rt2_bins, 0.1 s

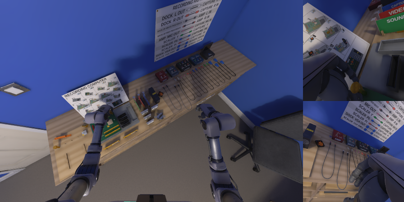R 432 -331 247, 0 0 -100, 100 2 0, 32, tips 15 23 124, 23 70 125, 5 70 126, -13 70 122, -33 70 109. L 492 361 74, -1 1 -100, -99 17 1, 8, tips 15 -30 124, 22 -64 125, 5 -44 65, -12 -41 58, -27 -39 53. Base. Head 0 66. Camera 220 0 926, 41 0 -91, 0 -100 0

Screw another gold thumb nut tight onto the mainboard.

0 128 128 128 128 128 128 170 128 128 128 128 128 128 128 128 128 128 128 128 128 128 128 129 128 128 128 128 85 255 128 128 128 128 128 128 128 128 127 128 128 128 128 128 128 128 128 128 128 128
